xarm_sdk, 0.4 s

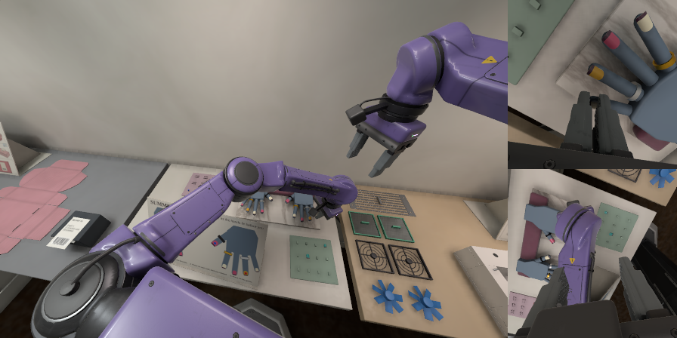R 498 -97 423, 0 0 -100, -71 -71 0, 60. L 546 -75 69, 10 10 -99, 70 70 14, 9. Base. Camera 123 31 706, 63 27 -73, 40 -92 0
right.set_servo_cartesian([497.5, -96.6, 422.8, 179.7, 0.1, -44.9])
right.set_gripper_position(543)
left.set_servo_cartesian([546.4, -74.8, 68.9, 172.1, 0.0, 135.1])
left.set_gripper_position(81)
base.move(0.0, 0.0, 0.0)

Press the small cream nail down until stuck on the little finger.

right.set_servo_cartesian([497.8, -96.5, 422.8, 179.7, 0.1, -44.9])
left.set_servo_cartesian([546.8, -74.9, 73.3, 172.3, -0.1, 134.9])
left.set_gripper_position(85)
